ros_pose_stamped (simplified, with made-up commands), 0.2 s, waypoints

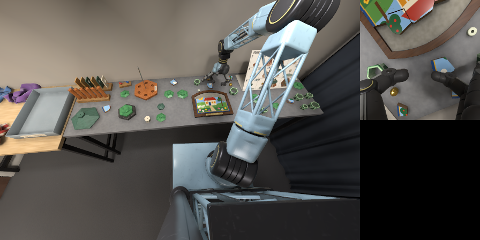R 706 -130 63, -20 -5 -98, 55 82 -15, 45, tips 0 -35 158, 30 122 159, 0 33 161, -30 125 157. Base. Head -2 63. Camera 4 201 804, 45 -1 -89, -3 -100 0
pose: {position: {x: 0.7060, y: -0.1295, z: 0.0629}, orientation: {x: -0.294, y: -0.950, z: 0.052, w: 0.089}}
gripper: {position: 0.0455}
thumb: {thumb_x: 0.0000, thumb_y: -0.0353, thumb_z: 0.1576}
index: {index_x: 0.0303, index_y: 0.1223, index_z: 0.1591}
middle: {middle_x: 0.0000, middle_y: 0.0334, middle_z: 0.1606}
ring: {ring_x: -0.0303, ring_y: 0.1247, ring_z: 0.1570}
base: {forward: 0.0000, left: 0.0000, turn_left: 0.000}
head: {pan: -0.030, tilt: 1.099}

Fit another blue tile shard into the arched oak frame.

pose: {position: {x: 0.7157, y: -0.1307, z: 0.0638}, orientation: {x: -0.384, y: -0.916, z: 0.059, w: 0.103}}
gripper: {position: 0.0458}
thumb: {thumb_x: 0.0000, thumb_y: -0.0356, thumb_z: 0.1577}
index: {index_x: 0.0303, index_y: 0.1256, index_z: 0.1559}
middle: {middle_x: 0.0000, middle_y: 0.0331, middle_z: 0.1605}
ring: {ring_x: -0.0303, ring_y: 0.1239, ring_z: 0.1568}
head: {pan: -0.028, tilt: 1.099}
